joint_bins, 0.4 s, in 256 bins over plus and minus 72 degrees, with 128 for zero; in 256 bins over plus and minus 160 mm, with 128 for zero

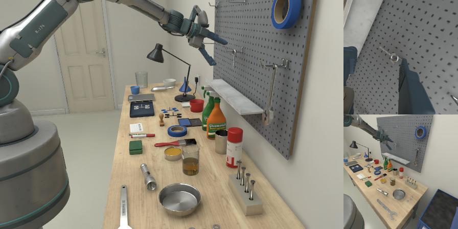R joints 18 43 73 91 -21 -4, 836 -348 516, 69 -59 -41, 45 -9 89, 90. Torso joints 448. Camera -217 -880 644, 73 58 -37, 61 -79 -3

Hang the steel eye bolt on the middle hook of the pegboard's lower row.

123 110 151 123 123 136 255 128
